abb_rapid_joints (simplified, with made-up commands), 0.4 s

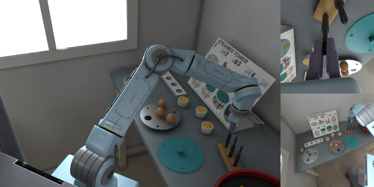R joints 8 51 -64 89 -106 -87 52, 466 -376 134, 2 4 -100, -96 29 0, 7. Torso joints 514. Base. Camera -368 -338 862, 73 31 -60, 41 -91 2
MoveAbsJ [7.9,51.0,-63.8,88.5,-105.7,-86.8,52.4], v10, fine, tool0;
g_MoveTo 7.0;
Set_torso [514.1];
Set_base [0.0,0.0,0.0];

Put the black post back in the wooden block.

MoveAbsJ [8.0,52.0,-63.4,89.6,-105.2,-85.1,50.8], v40, fine, tool0;
g_MoveTo 0.0;
Set_base [-0.1,-0.1,0.0];
